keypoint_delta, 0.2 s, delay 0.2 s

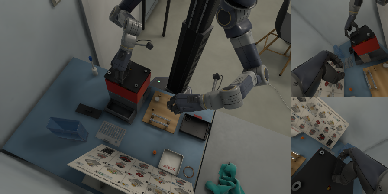R -79 784 545, -2 100 -6, -46 -7 -89, 55, tips 15 11 124, 24 82 126, 7 82 125, -10 43 56, -22 42 50. L 157 737 354, -26 97 4, 96 26 -14, 19, tips 15 -30 124, 23 -64 125, 6 -64 126, -10 -40 66, -21 -39 59. Base. Camera 1068, 3 88 48, 100 -4 0

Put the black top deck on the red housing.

R501508500493499488506501514t502530494i499484498m499486496r500499500l501500500 L500500500505501500496498501t500501500i501500500m500500500r500500500l500500500 B500500500
